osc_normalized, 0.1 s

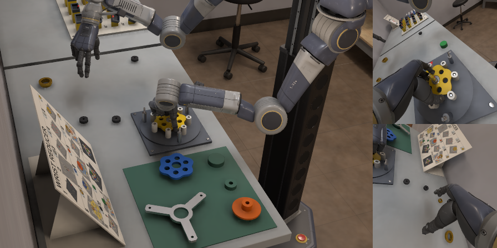R 482 -434 134, 0 0 -100, 82 58 0, 96, tips 15 -12 123, 23 101 126, 6 102 126, -10 40 66, -22 39 60. L 377 -129 36, -17 7 -98, 34 94 1, 43, tips 15 -7 125, 15 -87 125, 6 -45 63, -10 -43 56, -22 -42 51. Base. Camera 1252 922 1125, -52 -58 -63, -76 64 4

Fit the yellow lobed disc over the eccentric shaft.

[0.000, 0.000, 0.000, 0.000, 0.000, 0.000, -1.00, 0.000, 0.000, 0.000, 0.000, 0.000, 0.000, 0.000, 0.000, 0.000, 0.000, 0.000, 0.000, 0.000, 0.000, 0.000, 0.000, 0.000, 0.000, 0.000, 0.000, 0.000, 0.42, 0.000, 0.000, 0.000, 0.000, 0.000, 0.000, 0.000, 0.000, 0.000, 0.000, 0.000, 0.000, 0.000, 0.000, 0.000, 0.000, 0.000, 0.000]
